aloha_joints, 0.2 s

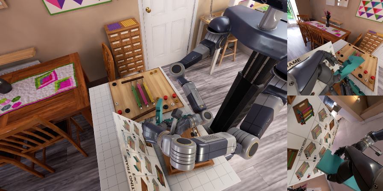R joints -16 68 -101 67 -28 -90 37, 583 113 1067, 83 -56 -4, 53 77 36, 68, tips 15 6 125, 24 90 125, 6 90 125, -10 43 56, -22 41 51. L joints 22 75 -26 47 80 -98 -2, 608 132 1163, -41 -56 -72, -83 56 4, 35, tips 15 -22 124, 24 -71 125, 6 -72 125, -10 -40 66, -22 -40 59. Torso joints 629. Base. Camera 710 421 1715, -14 -64 -76, -94 33 -10
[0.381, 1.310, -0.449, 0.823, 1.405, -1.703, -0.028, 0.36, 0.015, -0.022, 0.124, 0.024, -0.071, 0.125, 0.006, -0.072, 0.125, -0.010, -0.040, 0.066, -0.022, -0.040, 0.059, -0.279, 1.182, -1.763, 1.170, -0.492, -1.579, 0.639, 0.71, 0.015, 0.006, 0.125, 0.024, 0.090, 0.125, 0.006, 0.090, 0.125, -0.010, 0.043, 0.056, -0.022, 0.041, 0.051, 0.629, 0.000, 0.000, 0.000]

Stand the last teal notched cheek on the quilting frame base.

[0.381, 1.306, -0.450, 0.829, 1.404, -1.702, -0.026, 0.36, 0.015, -0.022, 0.124, 0.024, -0.072, 0.125, 0.006, -0.072, 0.125, -0.010, -0.040, 0.066, -0.021, -0.040, 0.059, -0.279, 1.183, -1.762, 1.171, -0.492, -1.579, 0.638, 0.55, 0.018, 0.054, 0.113, 0.022, 0.064, 0.123, 0.006, 0.065, 0.120, -0.010, 0.043, 0.056, -0.022, 0.041, 0.051, 0.629, 0.000, 0.000, 0.000]
